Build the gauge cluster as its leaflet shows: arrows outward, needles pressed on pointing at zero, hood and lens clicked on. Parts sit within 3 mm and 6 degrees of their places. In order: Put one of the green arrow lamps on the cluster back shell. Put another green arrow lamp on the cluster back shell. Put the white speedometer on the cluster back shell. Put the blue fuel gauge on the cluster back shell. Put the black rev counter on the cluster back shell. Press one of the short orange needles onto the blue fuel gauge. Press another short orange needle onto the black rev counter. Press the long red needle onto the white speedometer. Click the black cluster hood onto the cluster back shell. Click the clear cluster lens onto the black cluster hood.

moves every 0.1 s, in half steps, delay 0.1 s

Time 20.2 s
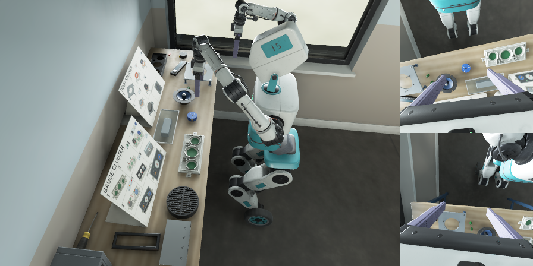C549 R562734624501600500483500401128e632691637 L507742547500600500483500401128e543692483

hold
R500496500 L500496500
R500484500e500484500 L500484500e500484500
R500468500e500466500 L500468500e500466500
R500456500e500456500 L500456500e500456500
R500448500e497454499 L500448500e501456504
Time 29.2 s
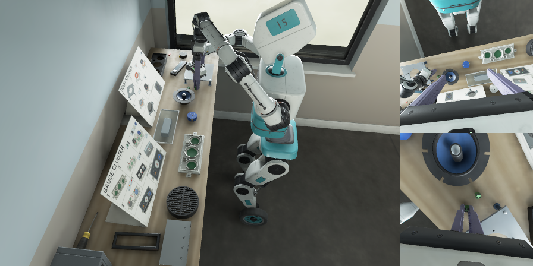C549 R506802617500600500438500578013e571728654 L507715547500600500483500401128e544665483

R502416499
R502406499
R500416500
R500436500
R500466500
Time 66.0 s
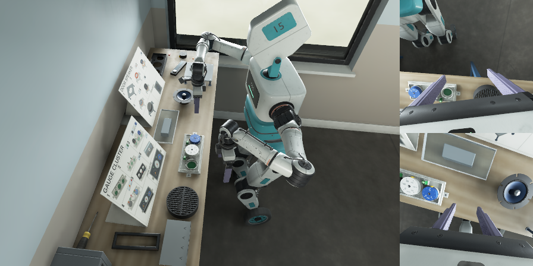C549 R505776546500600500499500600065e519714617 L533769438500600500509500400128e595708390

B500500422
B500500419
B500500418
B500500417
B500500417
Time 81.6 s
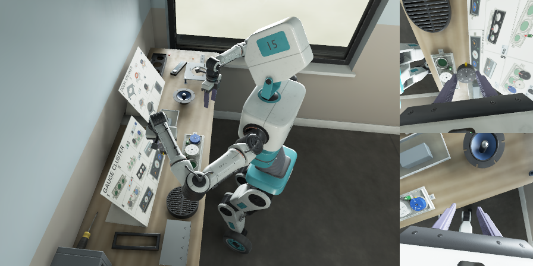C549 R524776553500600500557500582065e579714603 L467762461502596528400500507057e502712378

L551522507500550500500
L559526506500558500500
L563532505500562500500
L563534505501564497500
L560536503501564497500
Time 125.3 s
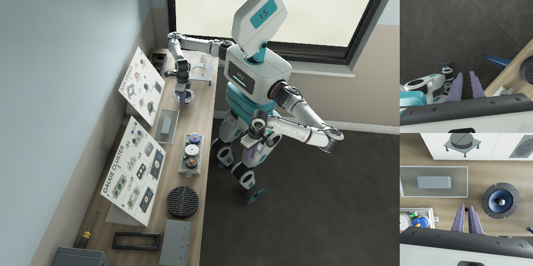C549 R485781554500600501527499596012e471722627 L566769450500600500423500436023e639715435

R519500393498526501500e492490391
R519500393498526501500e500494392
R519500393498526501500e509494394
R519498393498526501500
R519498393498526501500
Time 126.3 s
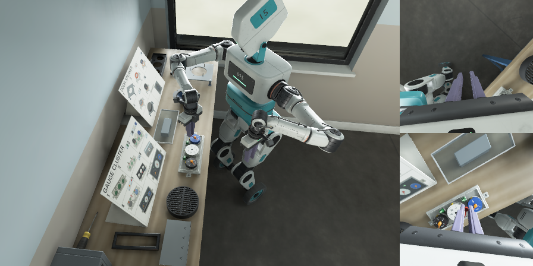C549 R497783495500600501570499572012e480720567 L566769450500600500423500436023e639715435

R506542454498514501500
R500528481
R498510494498502501500
hold
hold
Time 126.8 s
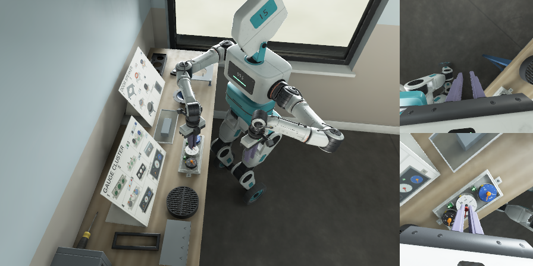C549 R499790483500600500578500563012e487723558 L566769450500600500423500436023e639715435

R499508503
R499514504
R499516504
R499514503
R500516500
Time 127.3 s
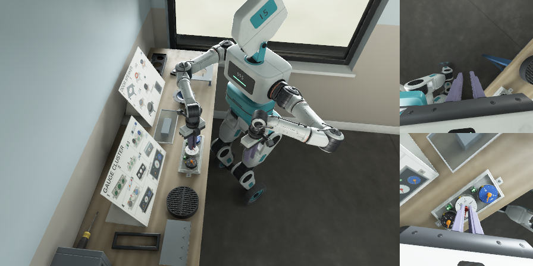C549 R499793484500600500578500563012e487724558 L566769450500600500423500436023e639715435

R500518500
R500524500
R500530500
R500536500
R500532500
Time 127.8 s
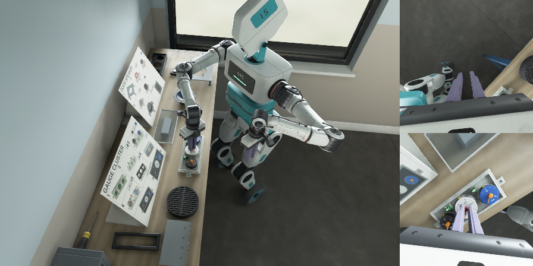C549 R498795484499600499578501563012e487726558 L567769450500600500423499436023e639715435

R500514500
R500494500
R500490500
hold
hold
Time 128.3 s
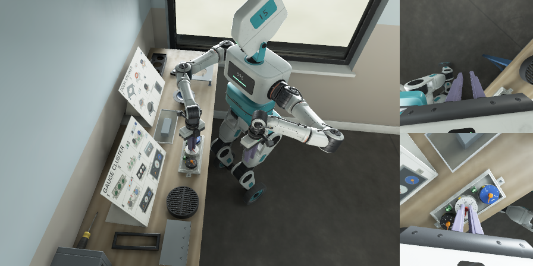C549 R498794484500600500578500563012e487726558 L566769450500600500423500436023e639715435

hold
R500498500
hold
hold
R500498500
hold
R500498500
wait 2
R500506500
R500512500500502500511
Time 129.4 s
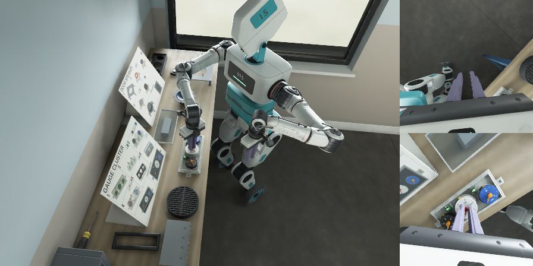C549 R499794484500600500578500563012e487725558 L566769450500600500423500436023e639715435

hold
R500502500500500500500
hold
hold
hold
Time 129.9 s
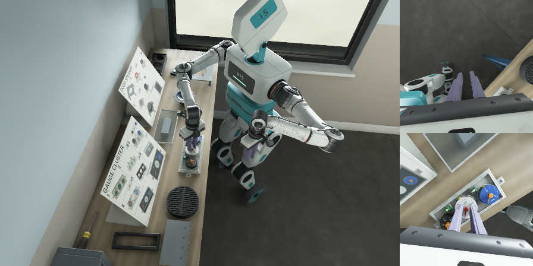C549 R499795484500600500578500563023e487726558 L566769450500600500423500436023e639715435

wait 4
R500502500
hold
hold
hold
R499472503500496500503
R499444511500492500516
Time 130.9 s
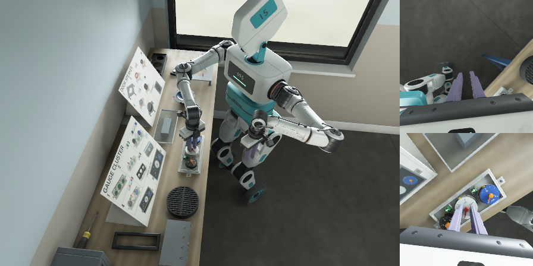C549 R499795484500600500578500563023e487726558 L566769450500600500423500436023e639715435

R498440545500482500500
R495454580500470500528
R491472600500466500500
R493486606502464499522
R493496607502464499500
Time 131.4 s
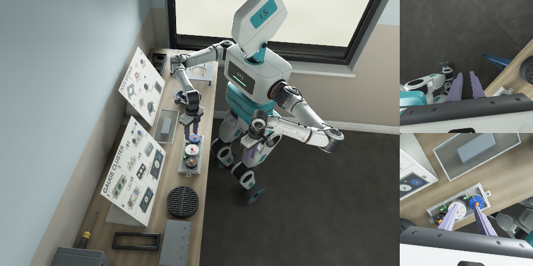C549 R497783496500600499566501575050e478720572 L566769450500600500423500436023e639715435

R491500608502464499513
R492502610504464499500
R494502609504466499512
R494502609502466499500
R492502610502464499513
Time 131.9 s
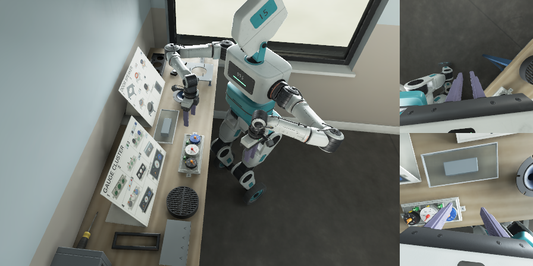C549 R495782528500600499535501594089e469721599 L566769450500600500423500436023e639715435

R489502609502464499500
R487500607504464499512
R483502609504464499500
R481502607502466499500
R478500606503466501500
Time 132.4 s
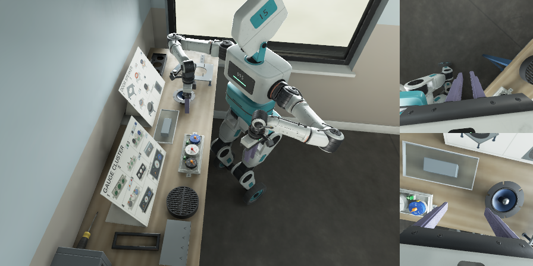C549 R491782557500600499502501600114e472723630 L566769450500600500423500436023e639715435

R476500605503466501500
R473500604502464499500
R469500603502464499500
R466500602503466501500
R464500600503466501500
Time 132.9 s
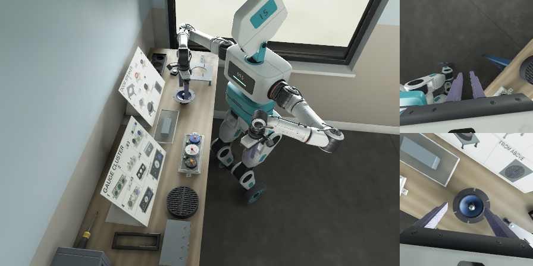C549 R484782586500600499469501595114e489723661 L566769450500600500423500436023e639715435

R459502600503464501500
R457502599502464499500
R454500597502464499500e565500538
R452500596503464501500e556504530
R449500595503464501500e545504521
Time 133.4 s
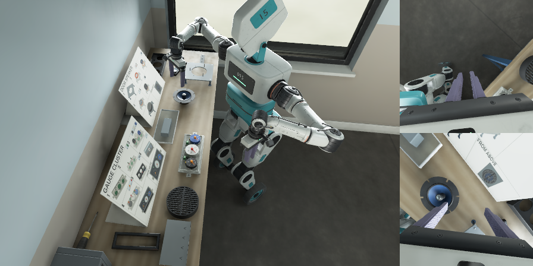C549 R473782613501600499440501580114e511722677 L566769450500600500423500436023e639715435

R447500593503464501500
R446500592503464501500
R444500592503464501500
R444500592503464501500
R441500591503464501500e491506499
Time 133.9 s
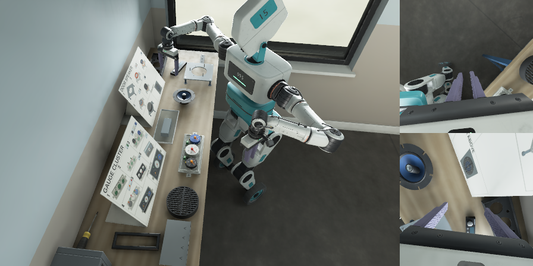C549 R460782636500600499419501559114e520721681 L566769450500600500423500436023e639715435

R441500589503464501500
R443500588501464502500
R443504590503464501500
R443508588503466501500
R452514571503470501500
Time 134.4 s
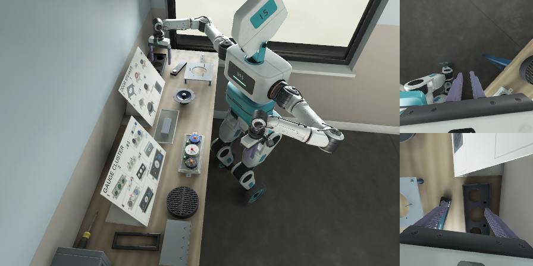C549 R444782661500600499404501529114e516722679 L566769450500600500423500436023e639715435

R464518552503476501500
R480512528
hold
hold
R499500498
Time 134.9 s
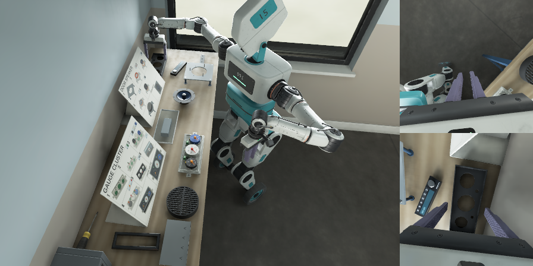C549 R435786676500600500400500509114e510722677 L566769450500600500423500436023e639715435

R499506498
R501530497500498500500
R501554497
R502558499
R502548499
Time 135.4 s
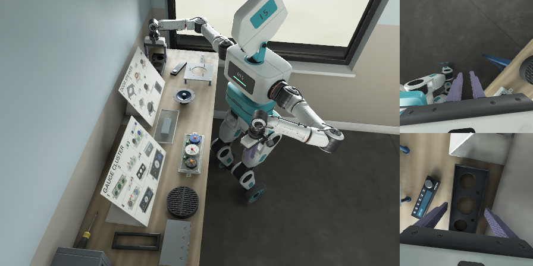C549 R435792675500600500400500508114e510722677 L566769450500600500423500436023e639715435

R500526500
R499508498
hold
R500500500500500500480
hold
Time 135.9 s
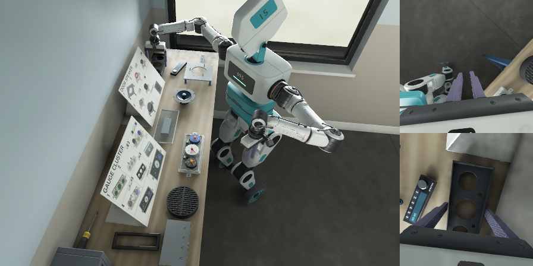C549 R435798675500600500400500508114e510722677 L566769450500600500423500436023e639715435

hold
hold
hold
hold
R500470500
R500438500
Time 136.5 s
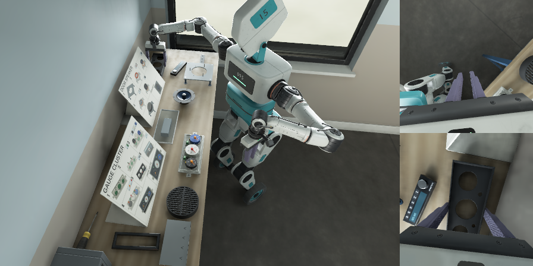C549 R435798675500600500400500508104e510722677 L566769450500600500423500436023e639715435

R506412500e508502506
R516402499e510506505
R543412496
R573432493
R594458492
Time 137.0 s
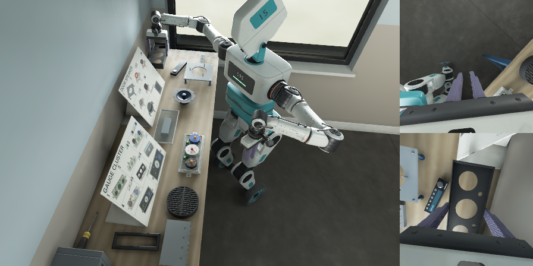C549 R442775675500600501400500508104e514722679 L566769450500600500423500436023e639715435

R603480487e595490528
R600494471497502499500e597472521
R593500450e584474512
R576502429e561476505
R557502410e532474500
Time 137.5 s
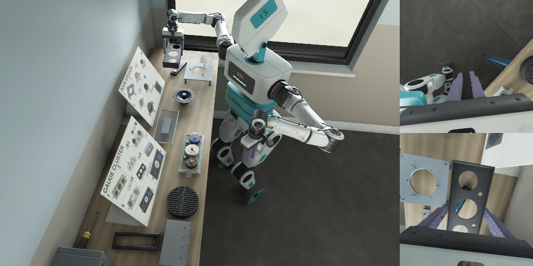C549 R468771667499600501400499509104e538718685 L566769450500600500423500436023e639715435

R540502396
R527502390
R514500388
R507502388
R504502389
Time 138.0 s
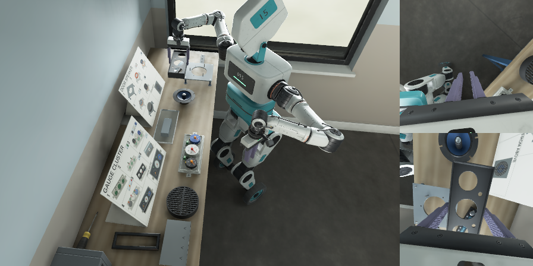C549 R476771639500600501400500509104e536714685 L566769450500600500423500436023e639715435

R501500388e406516478
R499500389e397524469
R497500389
R498500391
R500500391
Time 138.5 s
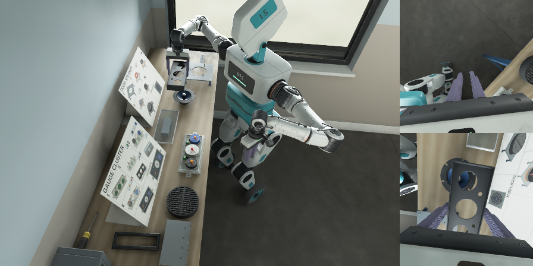C549 R476771609500600501400500509104e510719677 L566769450500600500423500436023e639715435

R502500392
R504498391e410520414 Le498500501
R506498391498500501500
R509498392
R513500393e439506398
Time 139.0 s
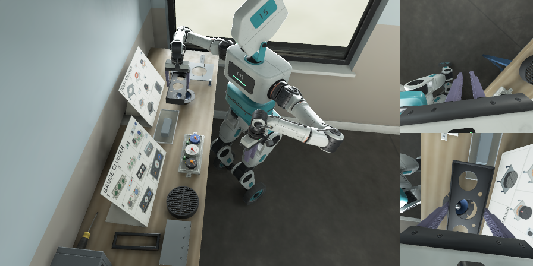C549 R477771579500600501400500509104e483725653 L566769450500600500423500436023e639715435

R515500392e453480402 Le500504500
R515498392e462470403 Le500500500
R517498393e471476398
R519500393e478482402
R522500394e488486399 Le500498500
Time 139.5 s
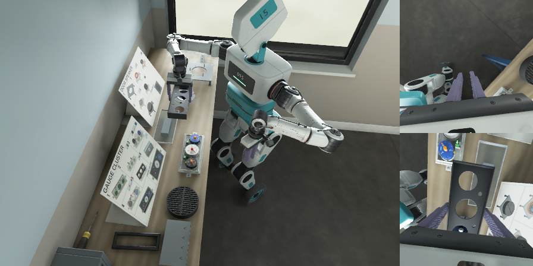C549 R482771550500600501400500509104e470722624 L566769450500600500423500436023e639715435

R524498393
R526498394
R527500396
R526500394
R526500394
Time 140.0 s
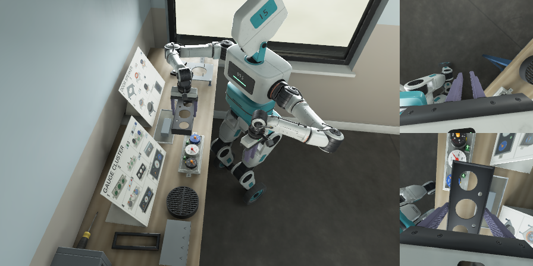C549 R489771521500600502400500509104e470719594 L566769450500600500423500436023e639715435

R527500396
R527508396496500499500
R526518399
R524538406498500501500
R520556420
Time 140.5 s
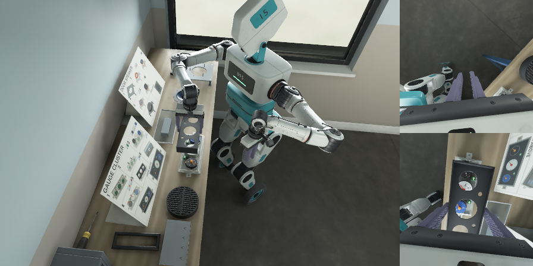C549 R496774493500600501400500510104e480718568 L566769450500600500423500436023e639715435

R512564448
R503560476
R498536494
R498512501
R500500500
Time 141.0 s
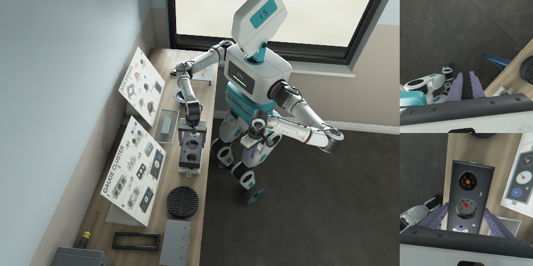C549 R499787483500600500400500510104e487724557 L566769450500600500423500436023e639715435

hold
R500502500
R501510502500502500500
R503520501
R500524500
R500524500
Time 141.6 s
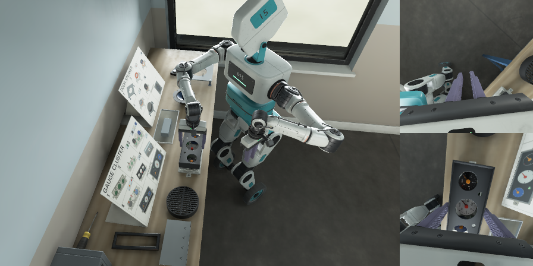C549 R499790484500600500401500510104e487725558 L566769450500600500423500436023e639715435

R500522500
R500520500
R500520500
R500522500
R502528499
